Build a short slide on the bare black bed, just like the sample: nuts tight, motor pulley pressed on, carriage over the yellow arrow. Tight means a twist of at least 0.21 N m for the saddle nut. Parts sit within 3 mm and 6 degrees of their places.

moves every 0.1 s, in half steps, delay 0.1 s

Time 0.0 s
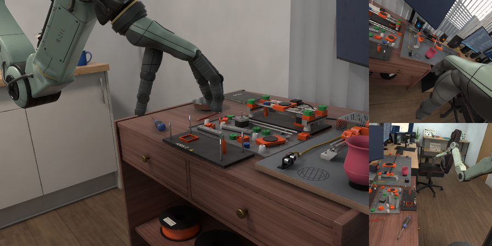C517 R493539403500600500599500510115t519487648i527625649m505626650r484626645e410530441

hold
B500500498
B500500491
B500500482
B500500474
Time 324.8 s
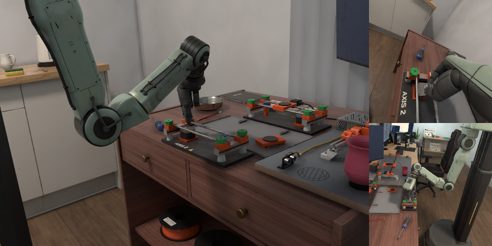C517 R497581524500600499488501599002t519542648i521573649m508553576r487551568e441560452

R500512500
R500512500
R500510500
R500510500
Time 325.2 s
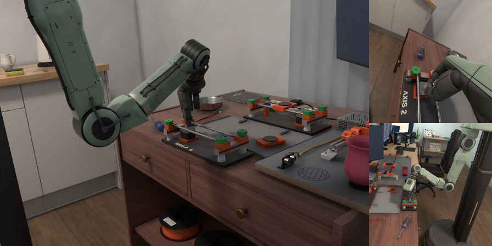C517 R497583524500600499488501599002t520542648i521573649m508554576r487552567e440560452

R500510500
R500510500
hold
hold
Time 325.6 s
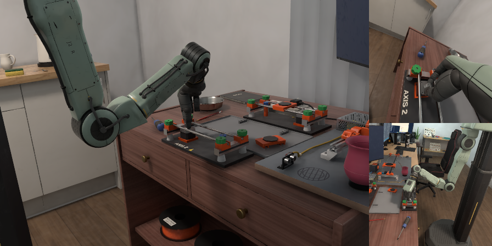C517 R497585524500600499488501599002t520542648i521573649m508554576r487552567e439560451

R500500500t502513496i502487496
R500498500t501506499i501495499
Rt500499500i500501500
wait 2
Rt501499500i500501500
Rt500498500i499502500
Rt500498500
R500490500
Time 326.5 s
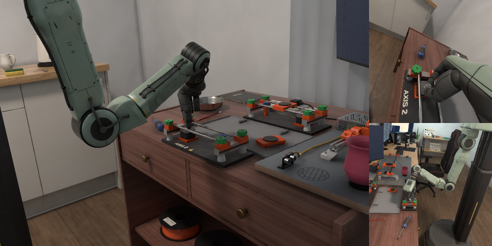C517 R497585524500600499488501599006t520539648i521575650m508554576r487552567e439560451

R500470500t500497500i500501500m500498504r500498505
R509454497500506500500t500495500i500503500m500499504r500499506
R529452493500518500500t499492500i499506500m500499509r500499506
R553466485500530500500t500490500i499509500m500501506r500499507
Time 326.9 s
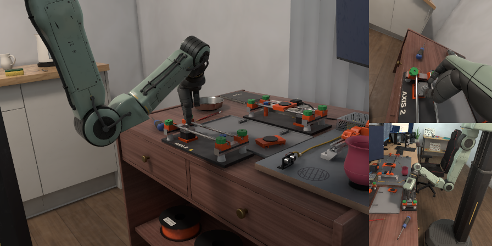C517 R498579523501600500490501599010t520536648i521578650m508552579r487550571e441560452

R575490478500544500500t500489500i499511500m500500504
R589508476500554500500t500489500i499511500m500500503r500499505
R593512476500556500500t500488500i500511500m500500503
R594514475501556498500t500488500i500511500m500500505
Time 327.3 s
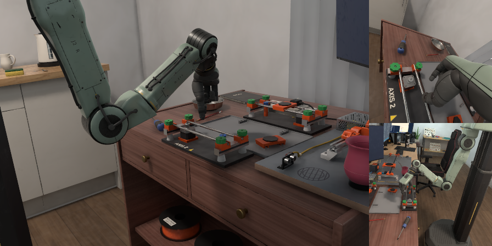C517 R513576519500600500521500598028t520524648i520590650m508553585r487549578e445559453

R594514475499558497500t500488500i500511500m500500503
R594514475499558497500t500488500i500512500
R594514475499556497500t500489500i500511500
R593514473499556497500t500491500i500508500
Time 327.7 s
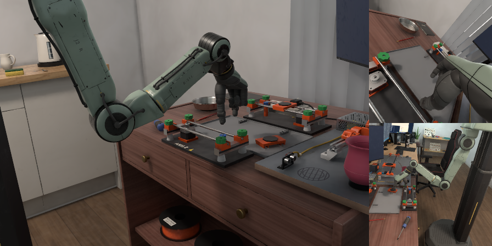C517 R534578514499600500560501580050t519509649i519604650m508552589r487549580e450558454

R593512476499556497500
R591516477499554497500i500502500
R583522477499548497500
R564530483499536497500
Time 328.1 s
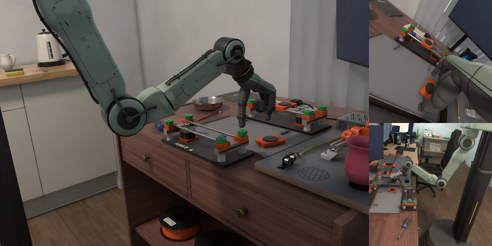C517 R554582508499600500588501548063t519500649i519612650m508552589r487549580e458555457

R536540490499522497500
R512536496498512496500
R500520500
hold
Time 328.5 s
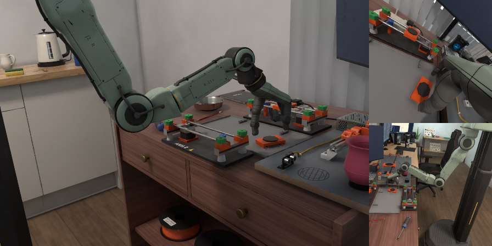C517 R564589505499600500595501530063t519500649i519612650m508552589r487549580e461554458

R499500502500500500500
R500500500
hold
R500508500
